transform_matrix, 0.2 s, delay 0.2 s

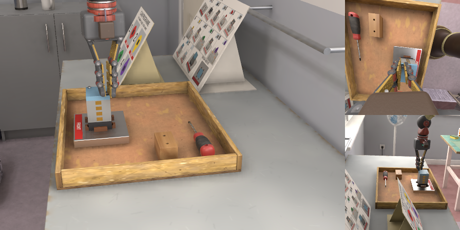R 516 160 135, 0 0 -100, -96 -28 0, 8. Base. Camera 616 -842 494, 5 92 -40, 100 -5 0
matrix: 0.278 -0.961 -0.001 0.516 -0.961 -0.278 -0.001 0.160 0.001 0.001 -1.000 0.135; gripper: 0.008
base: 0.000 0.000 0.000

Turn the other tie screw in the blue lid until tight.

matrix: -0.647 -0.763 -0.001 0.510 -0.763 0.647 -0.002 0.161 0.002 -0.001 -1.000 0.135; gripper: 0.000
